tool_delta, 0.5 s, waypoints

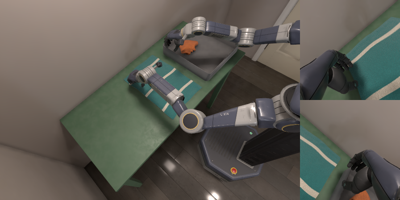R 69 744 767, -10 99 7, -80 -12 59, 38, tips 15 20 125, 21 73 125, 4 74 125, -12 74 122, -28 75 109. L -133 829 579, -2 100 3, 67 4 -74, 39, tips 15 -20 125, 21 -74 125, 4 -73 125, -13 -74 121, -28 -76 109. Base. Camera 1707, -7 87 48, 100 8 0

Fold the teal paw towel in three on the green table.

R552516566509499506499t500500500i500500500m500500500r500500500l500500500 L500501510500500501499t500499500i500500500m500500500l500500500 B500500500
